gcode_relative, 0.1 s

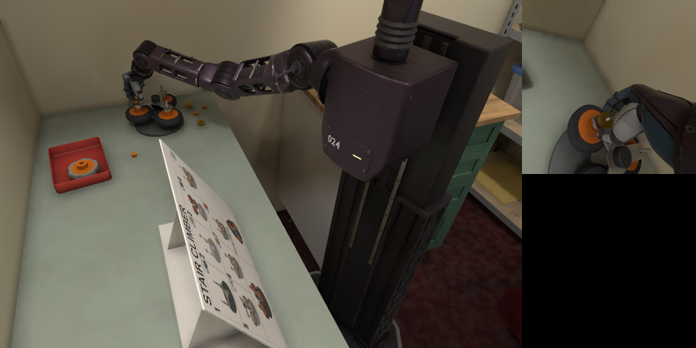R 268 -755 106, -1 1 -100, 18 -98 -1, 29, tips 11 19 104, 21 60 106, 5 60 105, -8 34 50, -18 34 45. Base. Camera 629 371 746, -47 -60 -65, -80 61 2

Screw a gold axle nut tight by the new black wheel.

G91 G1 X0.2 Y0.5 Z-0.2 A0.0 B0.1 C8.6 S15.6
M100 (thumb) 0.0 6.5 -1.0
M100 (index) 0.0 -3.0 -1.0
M100 (middle) 0.0 -3.6 -1.0
M100 (ring) 0.0 0.0 -1.0
M100 (little) 0.0 0.0 -1.0
